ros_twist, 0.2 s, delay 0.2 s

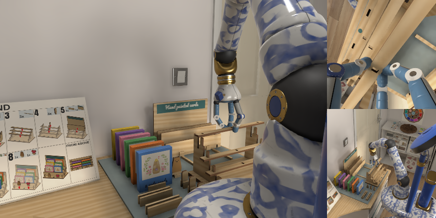R 448 -234 168, -13 -1 -99, 99 1 -13, 13, tips 0 -26 147, 4 6 144, -8 6 143. Base. Camera -114 326 382, 86 -47 -19, -48 -88 -1

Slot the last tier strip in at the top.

twist: {linear: {x: 0.003, y: 0.004, z: -0.019}, angular: {x: 0.08, y: 0.00, z: 0.07}}
gripper: {position: 0.000}
thumb: {thumb_x: 0.000, thumb_y: 0.000, thumb_z: 0.000}
index: {index_x: 0.000, index_y: 0.000, index_z: 0.000}
middle: {middle_x: 0.000, middle_y: 0.000, middle_z: 0.000}
cmd_vel: {linear: {x: 0.000, y: 0.000}, angular: {z: 0.00}}
